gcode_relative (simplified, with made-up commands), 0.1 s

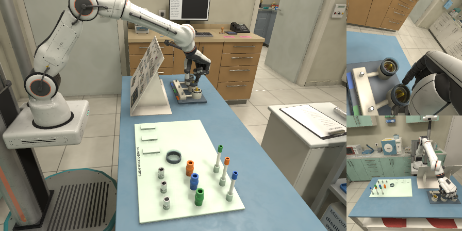R 743 172 71, 0 -1 -100, 75 66 -1, 37, tips 22 26 176, 22 107 178, 9 61 105, -14 58 93, -30 55 85. Base. Camera 440 -939 541, 15 84 -52, 99 -16 4

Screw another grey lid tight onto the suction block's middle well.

G91 G1 X0.0 Y0.0 Z0.0 A0.0 B0.0 C0.0 S29.6
M100 (thumb) 0.0 1.0 0.0
M100 (index) 0.0 -1.0 0.0
